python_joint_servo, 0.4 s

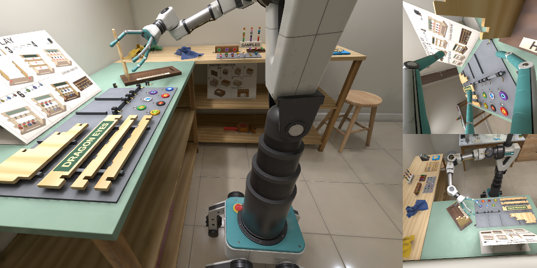R joints 40 89 -59 90 -18 44 -60, 594 -406 958, 57 67 -47, -68 7 -73, 143, tips 0 -77 200, 68 39 200, -67 39 200. Torso joints 304. Base. Camera 176 432 1143, 10 -81 -58, -99 -9 -5
arm.servo_j([0.703, 1.560, -1.023, 1.570, -0.318, 0.774, -1.054])
arm.gripper.move(0.143)
arm.move_thumb(0.000, -0.077, 0.200)
arm.move_index(0.068, 0.039, 0.200)
arm.move_middle(-0.067, 0.039, 0.200)
torso.move(0.304)
base.move(0.000, 0.000, 0.000)

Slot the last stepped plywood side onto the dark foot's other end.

arm.servo_j([1.089, 1.293, -1.080, 1.614, -1.127, 0.962, 0.262])
arm.move_thumb(0.000, -0.078, 0.200)
arm.move_index(0.067, 0.039, 0.200)
